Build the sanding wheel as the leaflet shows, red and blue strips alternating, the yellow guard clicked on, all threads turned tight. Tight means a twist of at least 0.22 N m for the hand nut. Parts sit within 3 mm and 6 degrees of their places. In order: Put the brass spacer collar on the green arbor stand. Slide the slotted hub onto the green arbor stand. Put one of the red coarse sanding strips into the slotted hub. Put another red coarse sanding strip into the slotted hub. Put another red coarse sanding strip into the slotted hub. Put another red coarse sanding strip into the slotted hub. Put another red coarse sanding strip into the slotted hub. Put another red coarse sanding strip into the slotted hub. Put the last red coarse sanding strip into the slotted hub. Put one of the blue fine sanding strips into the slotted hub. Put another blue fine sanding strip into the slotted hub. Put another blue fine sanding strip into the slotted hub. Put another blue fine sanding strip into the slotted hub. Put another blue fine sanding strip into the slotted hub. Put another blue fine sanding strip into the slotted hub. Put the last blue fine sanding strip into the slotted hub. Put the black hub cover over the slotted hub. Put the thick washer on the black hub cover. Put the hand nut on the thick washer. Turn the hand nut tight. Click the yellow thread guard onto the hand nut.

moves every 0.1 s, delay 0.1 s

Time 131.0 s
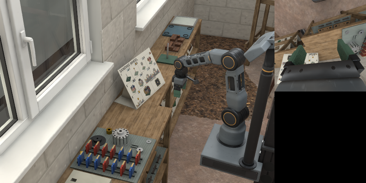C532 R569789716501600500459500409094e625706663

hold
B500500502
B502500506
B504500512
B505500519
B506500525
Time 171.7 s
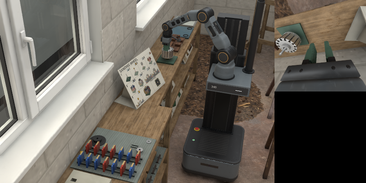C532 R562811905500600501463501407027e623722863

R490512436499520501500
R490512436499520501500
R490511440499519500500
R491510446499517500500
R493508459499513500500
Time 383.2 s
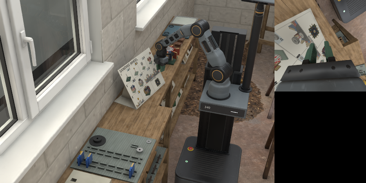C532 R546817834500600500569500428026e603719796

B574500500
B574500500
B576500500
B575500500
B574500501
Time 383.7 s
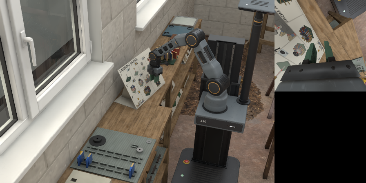C532 R534817796500600500569500428026e591719758

B573500501
B573500501
B571500500
B570500500
B565500500
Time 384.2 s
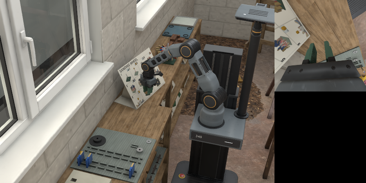C532 R521817759500600500569500428026e578719721

B563500500
B559500500
B556500500
B551500500
B548500500
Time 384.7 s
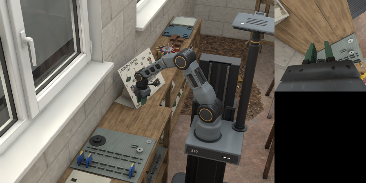C532 R511818728500600500570500428026e568719689

B542500501
B538500501
B533500500
B527500500
B521500500
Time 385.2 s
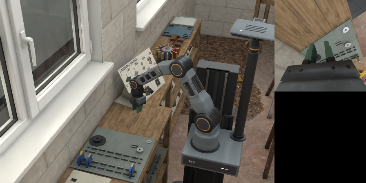C532 R505817708500600500570500428026e561719668

B516500500
B510500500
B504500500
hold
hold
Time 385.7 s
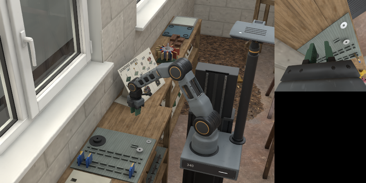C532 R503817702500600500570500428026e559719661

hold
R494502494500507500500
R487504487500515500500
R479506477500525500500
R472508470499533500500
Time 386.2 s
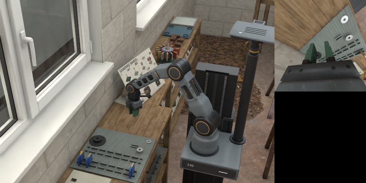C532 R499819699500600500558500418026e557720660

R465510463499541501500
R460511458500548501500
R458512455499551500500
R457513454499552500500
R457513454499552501500
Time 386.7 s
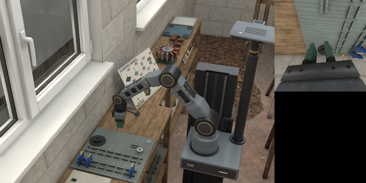C532 R479824677501600500478500402026e546726654

R457513454499552501500
R457513454499552501500
R457513455499551501500
R458513455499551501500
R459513456499550500500
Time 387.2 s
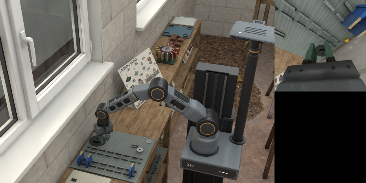C532 R456831653500600500408500461026e531739644

R464513461499544500500
R471511469500536501500
R479509478500526501500
R486507486500517501500
R493504493499509500500
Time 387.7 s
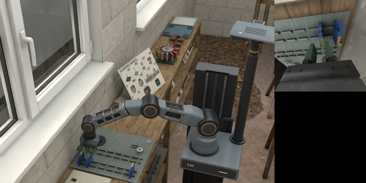C532 R440837636500600501404500527026e521759635

hold
hold
hold
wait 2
R499500500
R499500499
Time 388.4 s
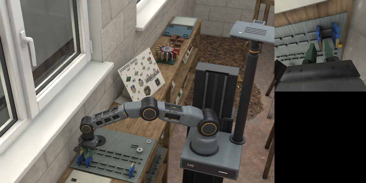C532 R439838635500600500405500532026e520762635

hold
hold
hold
R500506500
R501513500500500500474
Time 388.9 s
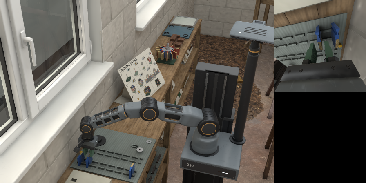C532 R439838635500600500405500532026e519762634

R501515499
R500513499
R500508499
hold
hold
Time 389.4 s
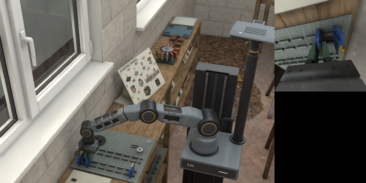C532 R439844634500600500405500532011e519766634

hold
hold
hold
R501491501
R504482504500502500500
R514476512500506500500
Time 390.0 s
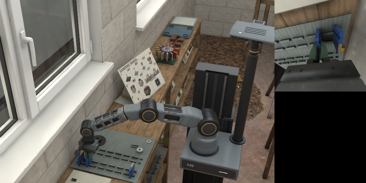C532 R439842634500600500405500532009e519765634

R525476520500509500500
R536476528500513500500
R544477535500516500500
R548479538500518499500
R550481539500518499500
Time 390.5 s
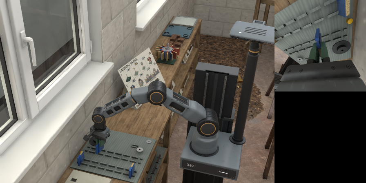C532 R457829648499600500415499552009e529741640

R549482539500518499500
R549482539500518499500
R549483539500518499500
R549484539500518499500
R546485537500517499500
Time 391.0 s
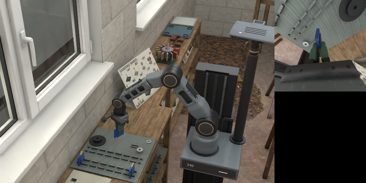C532 R483820669499600500437500577009e547722648

R541486534501516499500
R531489526501512499500
R521493517500508499500
R510497509
R502499503500501500500
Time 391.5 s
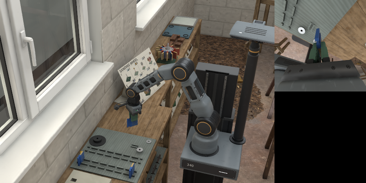C532 R500814683500600500455500590009e561715651

hold
hold
hold
B497500500
B493500500
B487500500
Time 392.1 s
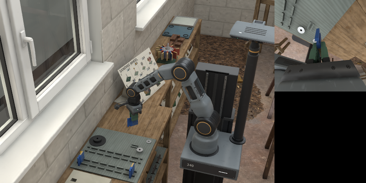C532 R500814683500600500456500590009e561715652

B481500500
B475500500
B470500500
B466500499
B461500499
